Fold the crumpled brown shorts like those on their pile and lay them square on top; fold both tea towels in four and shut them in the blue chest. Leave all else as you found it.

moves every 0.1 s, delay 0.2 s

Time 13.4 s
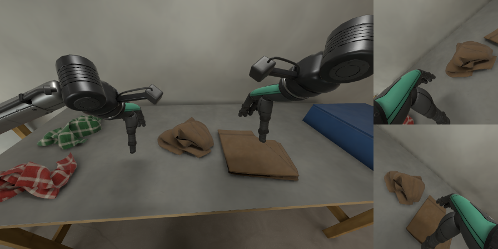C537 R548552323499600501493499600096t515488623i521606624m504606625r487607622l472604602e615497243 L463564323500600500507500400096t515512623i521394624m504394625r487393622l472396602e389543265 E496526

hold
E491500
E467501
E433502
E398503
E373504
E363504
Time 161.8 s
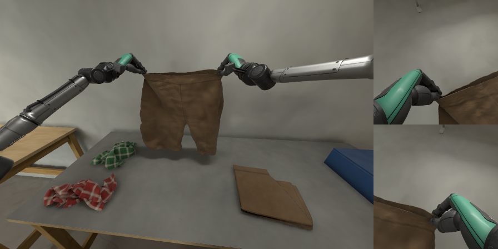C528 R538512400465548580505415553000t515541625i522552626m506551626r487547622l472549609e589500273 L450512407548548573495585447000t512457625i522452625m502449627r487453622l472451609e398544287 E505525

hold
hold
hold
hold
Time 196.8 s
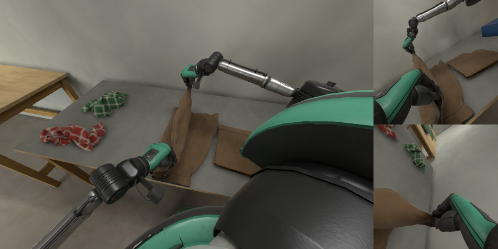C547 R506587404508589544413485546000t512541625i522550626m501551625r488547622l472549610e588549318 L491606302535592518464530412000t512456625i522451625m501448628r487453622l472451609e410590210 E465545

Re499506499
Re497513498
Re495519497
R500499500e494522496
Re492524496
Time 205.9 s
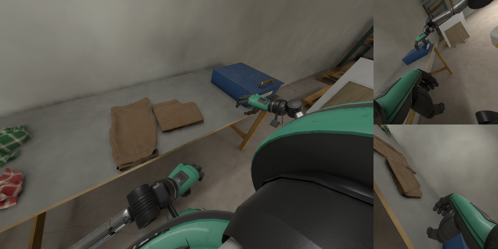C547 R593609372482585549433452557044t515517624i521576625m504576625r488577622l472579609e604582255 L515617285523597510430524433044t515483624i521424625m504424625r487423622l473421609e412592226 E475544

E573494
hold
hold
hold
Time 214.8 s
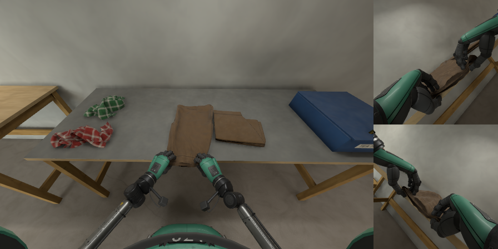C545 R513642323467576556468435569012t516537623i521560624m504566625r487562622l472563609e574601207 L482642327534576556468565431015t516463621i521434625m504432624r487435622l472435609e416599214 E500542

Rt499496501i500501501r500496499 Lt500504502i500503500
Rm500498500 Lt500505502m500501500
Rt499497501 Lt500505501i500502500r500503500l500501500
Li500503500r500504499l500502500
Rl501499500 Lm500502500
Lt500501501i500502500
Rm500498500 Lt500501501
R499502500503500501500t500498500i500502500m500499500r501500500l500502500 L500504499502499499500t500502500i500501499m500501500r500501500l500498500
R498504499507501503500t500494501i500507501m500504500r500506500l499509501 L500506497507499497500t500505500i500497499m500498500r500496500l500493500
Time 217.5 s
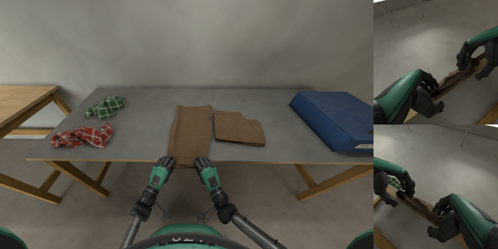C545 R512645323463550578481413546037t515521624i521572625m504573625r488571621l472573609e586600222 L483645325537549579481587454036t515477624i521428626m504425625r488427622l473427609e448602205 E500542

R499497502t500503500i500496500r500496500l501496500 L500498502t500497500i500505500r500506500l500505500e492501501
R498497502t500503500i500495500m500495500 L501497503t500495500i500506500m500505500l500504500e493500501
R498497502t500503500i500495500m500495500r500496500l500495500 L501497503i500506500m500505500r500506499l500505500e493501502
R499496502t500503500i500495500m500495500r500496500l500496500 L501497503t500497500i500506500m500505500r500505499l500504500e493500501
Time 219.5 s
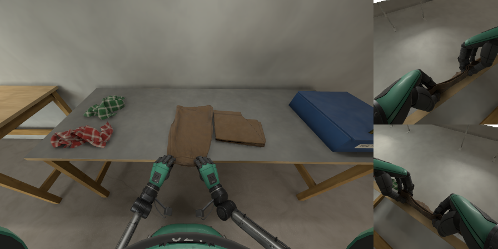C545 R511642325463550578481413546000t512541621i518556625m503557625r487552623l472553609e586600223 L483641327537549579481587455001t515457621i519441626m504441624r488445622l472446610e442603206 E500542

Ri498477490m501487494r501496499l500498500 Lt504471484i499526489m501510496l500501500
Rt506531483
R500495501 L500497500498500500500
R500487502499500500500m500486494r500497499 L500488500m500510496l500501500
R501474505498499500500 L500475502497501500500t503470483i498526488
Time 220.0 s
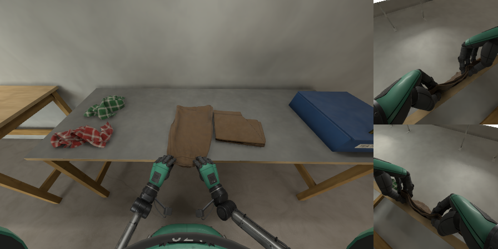C545 R511641325463550578481413546000t514541622i522555626m504557625r487551623l472550609e586599222 L483641327537549579481587455001t517457622i521441627m505442625r488446622l472447610e442603205 E500542

R501463508497499500500t506532483m501487494 L500463503497502500500r500503498
R501457510497499500500i497477489r500499500l500499500 L500457504497502500500t503469483m500510495r500502499l500501500
R501456512497499500500m502488494r500499500 L499456506498501500500
R501458516498498500500t506533482m501487494 L499457511498501500500
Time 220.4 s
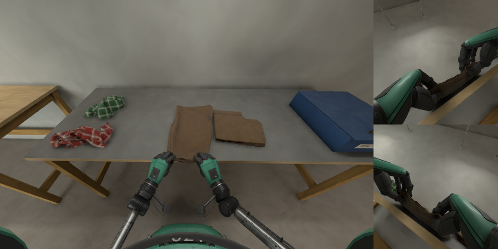C545 R511630327462552576481415549000t514541622i522555626m503555626r487548622l472550609e587598217 L483630327538553576480585451000t517457622i521442627m504443625r488450620l472447610e434601203 E500542

R501459519498498500500 L500459516498502500500i499527488
R501461522498498500500i497476489 L499461521497502499500
R501462524498499500500r500499500 L499462524498502499500
R501463525498499500500 L499462525498502499500r500501500
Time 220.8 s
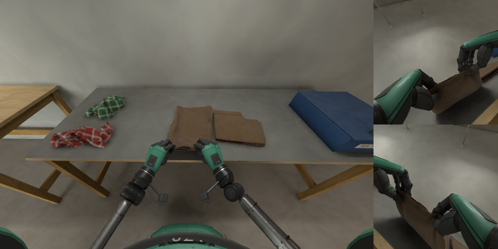C545 R511614333460555573479417552000t514541623i522555626m503555626r487548622l472549609e578601214 L483614332540555573479583449000t517457622i520441627m503443625r488451620l472448610e421600211 E500542

R501465525497499500500t506534482m502487494e455510515 L499463527498502500500
R501466525497498500500i497476489e474507526 L499464528498502500500
R502467526497498500500e489505533 L499465529498501500500r500501500
R502466526498498501500t506535481i497475488m502486493e498503538 L499465529498501499500
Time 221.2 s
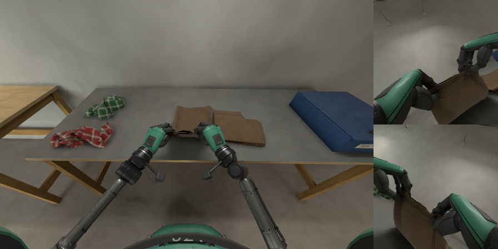C545 R512599343458558570478419554000t514540623i522554626m503554626r487547622l472549609e561606219 L483599342542558570478581446000t516457622i520441627m503443625r488451620l472448610e409597228 E500542

R501465526498499501500e504501541 L499465529498502499500r500501500
R500464526498499500500e510498543 L498464529498502499500r500502499
R500464526498499500500e514494545 L498463528497502500500
R500463526498498501500e518490546 L499463528
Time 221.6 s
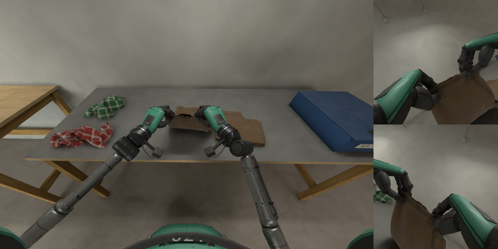C545 R512585354456560567478420556000t514540623i522554626m505555627r487547622l472549609e561606235 L483585353544560567477580444000t517457622i520441627m503443625r488452620l472448610e401590246 E500542

R501464526e521486547 L499463528498501500500
R501464526499498500500e521482546 L499463528498501499500
R501465527498499500500e513480544 L499463528
R501465528498499500500e504480542 L499464529499501499500
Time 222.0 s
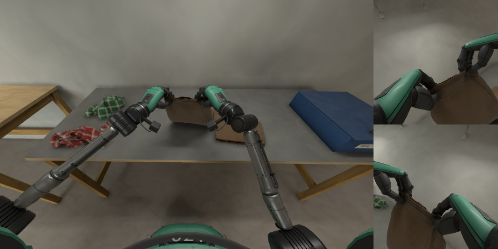C545 R512570365454561564477422558000t514540623i522554626m506555627r487547622l472549609e568601254 L483571364546562564476578442000t517457622i520441627m503443625r488453619l472448610e397578262 E500542

R500465528498499501500 L499464529499502499500
R500464527499498501500 L499463529499502500500
R501464527499498500500e508471537 L500462528499501500500m501510496
R501464526499498500500e511467535 L500462527498501499500e505466525
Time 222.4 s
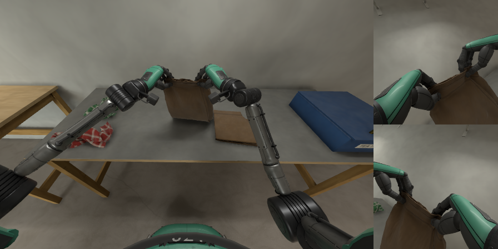C545 R512556376453563562477424560000t514540623i522554626m506555627r487547622l472549609e568592271 L483557376548563561476577440000t517457622i520441627m503443625r488453619l472448610e397567274 E500542

R502463525499499500500 L501461526e506465523
R502462524499499501500 L500460525499501499500t504468482i499528488m501510495l501501500e508465521
R502461522498499501500 L500460523499501499500e511469520
R502460520498499501500 L500458521498502499500
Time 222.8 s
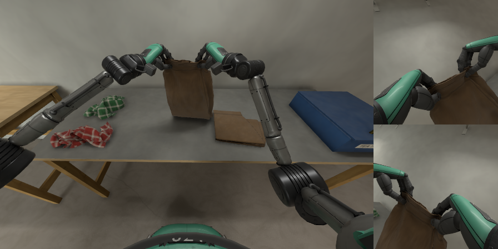C545 R512542386452564559475425561000t514540623i522554626m506555627r487547622l472549609e570580284 L484543386548564559475575439000t517457622i520441627m503444625r488453619l472448610e400553284 E500542

R502459518498499500500 L501457519
R503457516499498500500e501460522 L502455517499501499500m501511495l500501500
R504457515499498501500e506457519 L503456515498501499500
R504463512499499501500 L502461512
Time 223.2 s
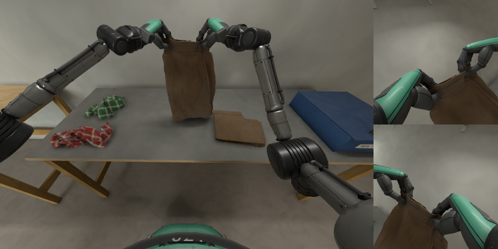C545 R512526394450566556475427564000t514540623i522554626m506555627r487547622l472549609e568565294 L484527394550566556474573437000t517458623i521442627m503444625r488453619l473449610e405541290 E500542

R503471509 L502469509499501500500t503467482i498528488
R502483504499499500500 L500482505
R501492502
R501498500500500500500 Lt503466481i498529487l500501500
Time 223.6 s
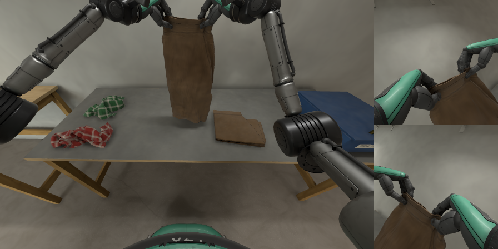C545 R513513399449567554474428564000t514540623i522554626m506555627r487547622l472549609e568553299 L485513399551567554474572435000t517458623i521442627m503445625r488453619l473450610e411534294 E500542

L500499499
R501499499
hold
hold
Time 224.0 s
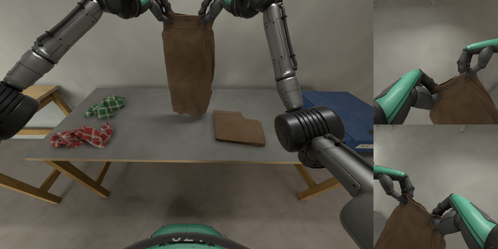C545 R514512399449567554474428565000t514540623i522554626m506555627r487547622l472549609e568553299 L485512399551567554474572436000t517458623i521442627m503444625r488453619l473451610e411534294 E500542

hold
hold
hold
hold
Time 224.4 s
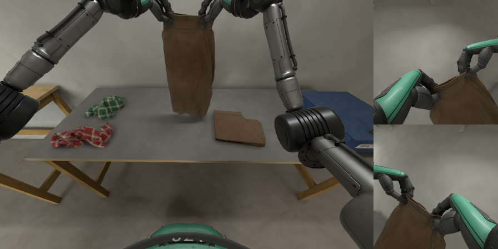C545 R514512399449567554474428565000t514540623i522554626m506555627r487547622l472549609e568553299 L485512399551567554474572436000t517458623i521442627m503444625r488453619l473451610e411534294 E500542

hold
hold
hold
hold
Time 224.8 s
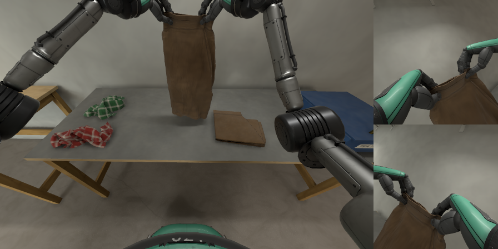C545 R514512399449567554474428565000t514540623i522554626m506555627r487547622l472549609e568553299 L485512399551567554474572436000t517458623i521442627m503444625r488453619l473451610e411534294 E500542

hold
hold
hold
hold
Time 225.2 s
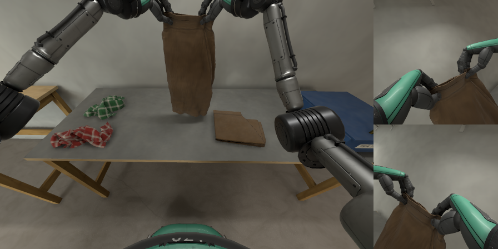C545 R514512399449567554474428565000t514540623i522554626m506555627r487547622l472549609e568553299 L485512399551567554474572436000t517458623i521442627m503444625r488453619l473451610e411534294 E500542

hold
hold
hold
hold
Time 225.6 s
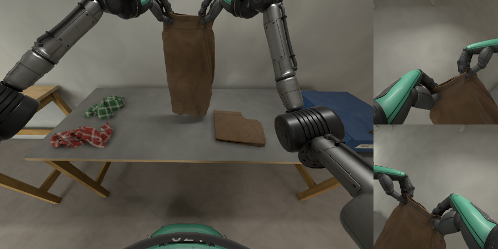C545 R514512399449567554474428565000t514540623i522554626m506555627r487547622l472549609e568553299 L485512399551567554474572436000t517458623i521442627m503444625r488453619l473451610e411534294 E500542

hold
hold
hold
hold
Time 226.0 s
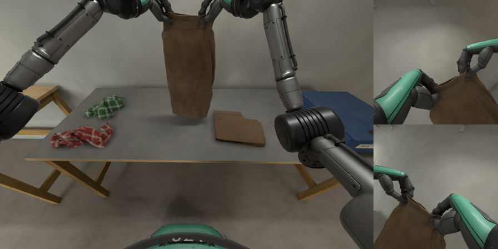C545 R514512399449567554474428565000t514540623i522554626m506555627r487547622l472549609e568553299 L485512399551567554474572436000t517458623i521442627m503444625r488453619l473451610e411534294 E500542

hold
hold
hold
hold
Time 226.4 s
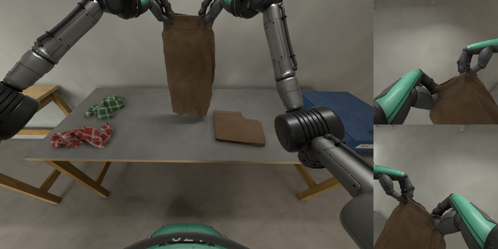C545 R514512399449567554474428565000t514540623i522554626m506555627r487547622l472549609e568553299 L485512399551567554474572436000t517458623i521442627m503444625r488453619l473451610e411534294 E500542

hold
hold
hold
hold
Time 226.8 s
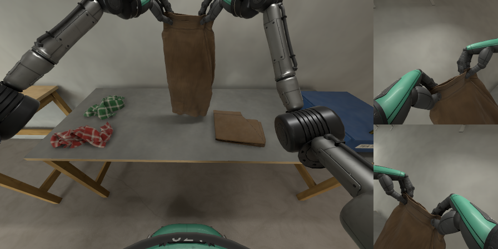C545 R514512399449567554474428565000t514540623i522554626m506555627r487547622l472549609e568553299 L485512399551567554474572436000t517458623i521442627m503444625r488453619l473451610e411534294 E500542

hold
hold
hold
hold
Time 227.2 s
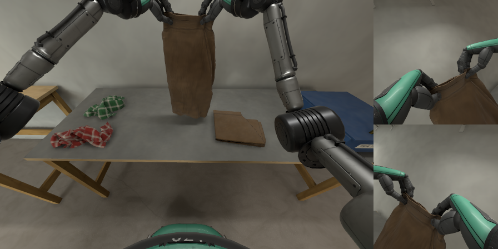C545 R514512399449567554474428565000t514540623i522554626m506555627r487547622l472549609e568553299 L485512399551567554474572436000t517458623i521442627m503444625r488453619l473451610e411534294 E500542

hold
hold
hold
hold
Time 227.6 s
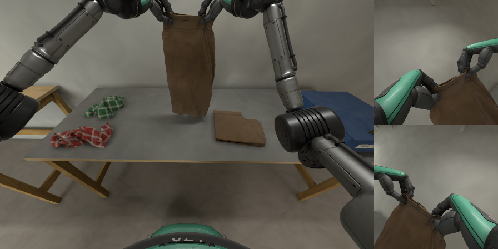C545 R514512399449567554474428565000t514540623i522554626m506555627r487547622l472549609e568553299 L485512399551567554474572436000t517458623i521442627m503444625r488453619l473451610e411534294 E500542

hold
hold
hold
hold
hold
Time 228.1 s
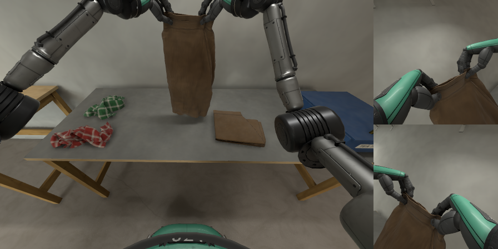C545 R514512399449567554474428565000t514540623i522554626m506555627r487547622l472549609e568553299 L485512399551567554474572436000t517458623i521442627m503444625r488453619l473451610e411534294 E500542

hold
B502496499
B506487497
B511474494
B516462491
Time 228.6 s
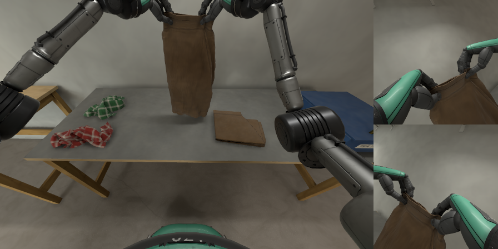C545 R514512399449567554474428565000t514540623i522554626m506555627r487547622l472549609e570553299 L485512399551567554474572436000t517458623i521442627m503444625r488453619l473451610e413534295 E500542

B520452488
B523445486
B525440484
B526438484
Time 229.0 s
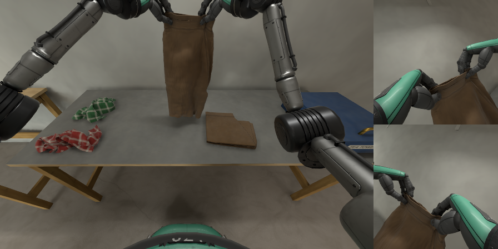C545 R514512399449567554474428565000t514540623i522554626m506555627r487547622l472549609e572553300 L485512399551567554474572436000t517458623i521442627m503444625r488453619l473451610e415534296 E500542

B526438484
B524441485
B522447487
B519455489
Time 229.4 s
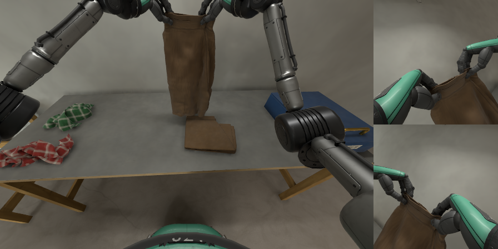C545 R514512399449567554474428565000t514540623i522554626m506555627r487547622l472549609e572553299 L485512399551567554474572436000t517458623i521442627m503444625r488453619l473451610e414534296 E500542

B515465491
B510477494
B504490497
hold
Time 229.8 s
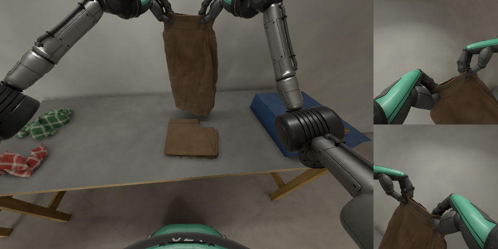C545 R514512399448567554474428565000t514540623i522554626m506555627r487547622l472549609e568553298 L485512399551567554474572435000t517458623i521442627m503444625r488453619l473451610e411534294 E500542

hold
hold
hold
hold
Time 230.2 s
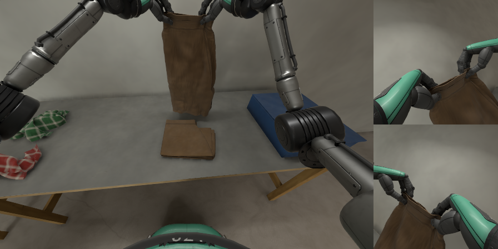C545 R514512399449567554474428565000t514540623i522554626m506555627r487547622l472549609e569553299 L485512399551567554474572436000t517458623i521442627m503444625r488453619l473451610e412534295 E500542

hold
hold
hold
hold
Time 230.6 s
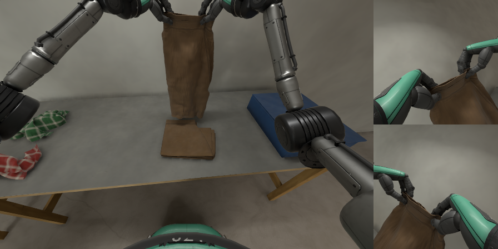C545 R514512399449567554474428565000t514540623i522554626m506555627r487547622l472549609e568553298 L485512399551567554474572436000t517458623i521442627m503445625r488453619l473451610e410534294 E500542

L500499499
R501500500
hold
hold
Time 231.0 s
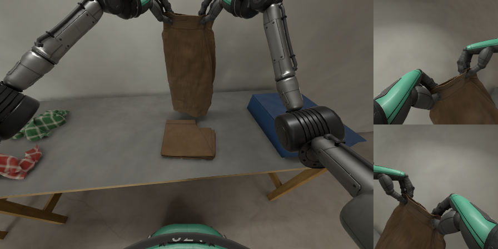C545 R514512399449567554474428565000t514540623i522554626m506555627r487547622l472549609e568553299 L485512399551567554474572436000t517458623i521442627m503445625r488453619l473451610e411534294 E500542

hold
hold
hold
hold
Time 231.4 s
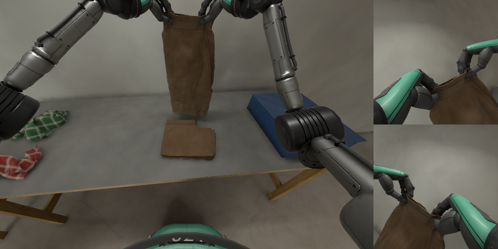C545 R514512399449567554474428565000t514540623i522554626m506555627r487547622l472549609e568553299 L485512399551567554474572436000t517458623i521442627m503445625r488453619l473451610e411534294 E500542

hold
hold
hold
hold
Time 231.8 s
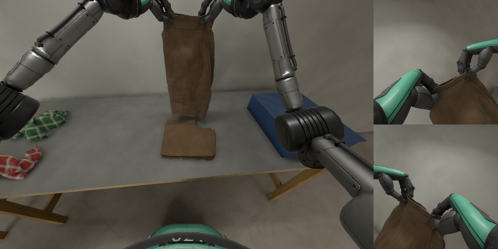C545 R514512399449567554474428565000t514540623i522554626m506555627r487547622l472549609e568553299 L485512399551567554474572436000t517458623i521442627m503445625r488453619l473451610e411534294 E500542

hold
hold
hold
hold
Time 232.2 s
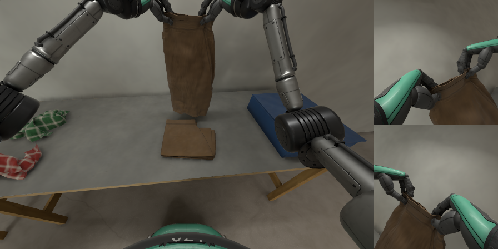C545 R514512399449567554474428565000t514540623i522554626m506555627r487547622l472549609e568553299 L485512399551567554474572436000t517458623i521442627m503445625r488453619l473451610e411534294 E500542

hold
hold
hold
hold
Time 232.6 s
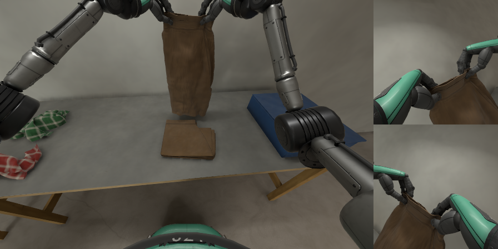C545 R514512399449567554474428565000t514540623i522554626m506555627r487547622l472549609e568553299 L485512399551567554474572436000t517458623i521442627m503445625r488453619l473451610e411534294 E500542

hold
hold
hold
hold
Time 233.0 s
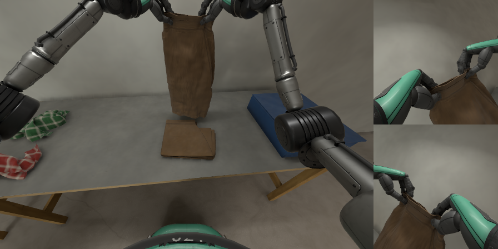C545 R514512399449567554474428565000t514540623i522554626m506555627r487547622l472549609e568553299 L485512399551567554474572436000t517458623i521442627m503445625r488453619l473451610e411534294 E500542

hold
hold
hold
hold
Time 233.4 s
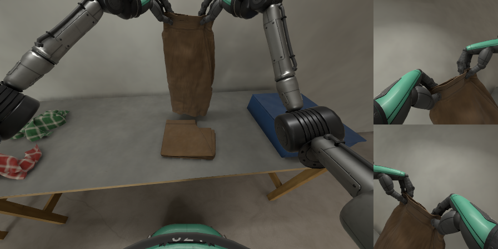C545 R514512399449567554474428565000t514540623i522554626m506555627r487547622l472549609e568553299 L485512399551567554474572436000t517458623i521442627m503445625r488453619l473451610e411534294 E500542

hold
hold
hold
hold
